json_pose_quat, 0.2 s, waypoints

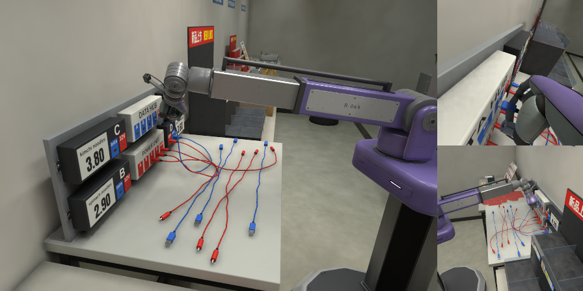R 783 -285 1020, 42 -11 -90, -40 -91 -8, 0, tips 17 35 104, 19 60 104, 7 32 70, -8 29 64, -17 31 57. Base. Camera 790 711 1354, -19 -90 -39, -98 20 2
{"arm": {"position": [0.783, -0.285, 1.020], "rotation": [0.008, 0.953, -0.206, 0.221], "gripper": 0.000, "thumb": [0.017, 0.035, 0.104], "index": [0.019, 0.060, 0.104], "middle": [0.007, 0.032, 0.070], "ring": [-0.008, 0.029, 0.064], "little": [-0.017, 0.031, 0.057]}, "base": [0.000, 0.000, 0.000]}

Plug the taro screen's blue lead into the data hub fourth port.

{"arm": {"position": [0.786, -0.287, 1.020], "rotation": [0.008, 0.954, -0.205, 0.220], "thumb": [0.021, 0.059, 0.087], "index": [0.025, 0.037, 0.084], "middle": [0.007, 0.033, 0.071], "ring": [-0.008, 0.029, 0.063], "little": [-0.016, 0.031, 0.059]}}
